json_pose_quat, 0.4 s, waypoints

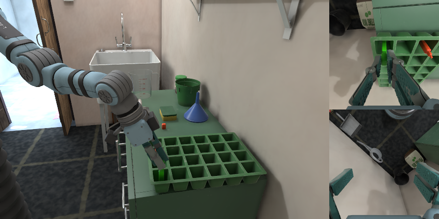R 553 -212 251, 0 0 -100, 0 100 0, 120. L 597 346 101, 31 28 -91, -66 75 0, 12. Camera 854 -14 472, -50 75 -44, 83 56 1
{"right": {"position": [0.553, -0.212, 0.251], "rotation": [0.001, 0.000, -1.000, 0.000], "gripper": 0.120}, "left": {"position": [0.597, 0.346, 0.101], "rotation": [0.201, -0.347, 0.913, 0.077], "gripper": 0.012}}

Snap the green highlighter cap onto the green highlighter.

{"left": {"position": [0.597, 0.346, 0.095], "gripper": 0.000}}
